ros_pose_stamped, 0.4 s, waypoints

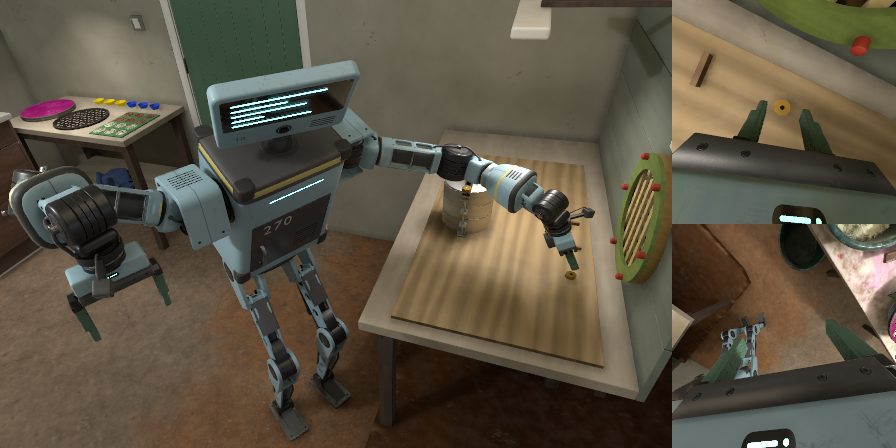R 379 -485 428, 0 0 -100, 0 -100 0, 110. L 637 609 82, 34 31 -89, 67 -74 0, 46. Base. Camera 1036 -499 973, -67 47 -58, 61 79 -7
right_pose: {position: {x: 0.3793, y: -0.4847, z: 0.4276}, orientation: {x: -1.000, y: 0.000, z: 0.000, w: 0.000}}
right_gripper: {position: 0.1100}
left_pose: {position: {x: 0.6366, y: 0.6089, z: 0.0824}, orientation: {x: -0.907, y: -0.349, z: -0.220, w: 0.087}}
left_gripper: {position: 0.0462}
base: {forward: 0.0000, left: 0.0000, turn_left: 0.000}

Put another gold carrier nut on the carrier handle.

right_pose: {position: {x: 0.3787, y: -0.4846, z: 0.4278}, orientation: {x: -1.000, y: 0.000, z: 0.000, w: 0.000}}
left_pose: {position: {x: 0.6447, y: 0.6130, z: 0.0348}, orientation: {x: -0.865, y: -0.440, z: -0.215, w: 0.111}}
